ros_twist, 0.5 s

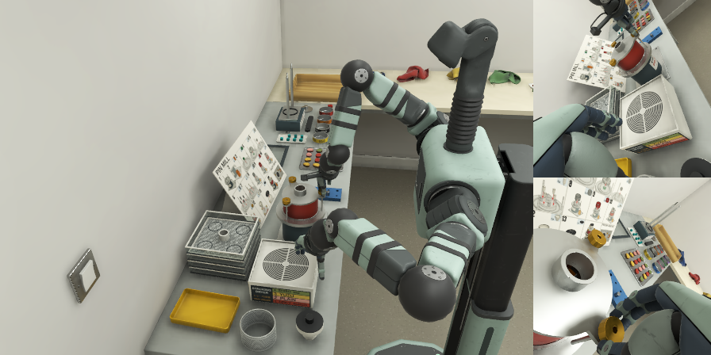R 407 -231 213, -1 -1 -100, 23 -97 0, 20, tips 13 22 104, 20 56 105, 5 53 104, -8 34 53. L 387 202 293, 0 0 -100, -50 87 0, 81, tips 13 11 103, 18 -89 104, 3 -90 105, -11 -90 102. Base. Camera 290 1048 1118, 20 -81 -55, -98 -20 -5

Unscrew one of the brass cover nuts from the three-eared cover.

right_twist: {linear: {x: 0.002, y: -0.001, z: -0.002}, angular: {x: 0.02, y: 0.02, z: 1.79}}
right_gripper: {position: 0.004}
right_thumb: {thumb_x: 0.000, thumb_y: 0.011, thumb_z: -0.005}
right_index: {index_x: -0.001, index_y: -0.008, index_z: -0.003}
right_middle: {middle_x: 0.001, middle_y: -0.003, middle_z: -0.001}
right_ring: {ring_x: 0.000, ring_y: 0.000, ring_z: -0.005}
left_twist: {linear: {x: 0.000, y: -0.001, z: 0.000}, angular: {x: 0.00, y: 0.00, z: 0.00}}
left_gripper: {position: 0.081}
left_thumb: {thumb_x: 0.000, thumb_y: 0.000, thumb_z: 0.000}
left_index: {index_x: 0.000, index_y: 0.000, index_z: 0.000}
left_middle: {middle_x: 0.000, middle_y: 0.000, middle_z: 0.000}
left_ring: {ring_x: 0.000, ring_y: 0.000, ring_z: 0.000}
cmd_vel: {linear: {x: 0.000, y: 0.000}, angular: {z: 0.000}}
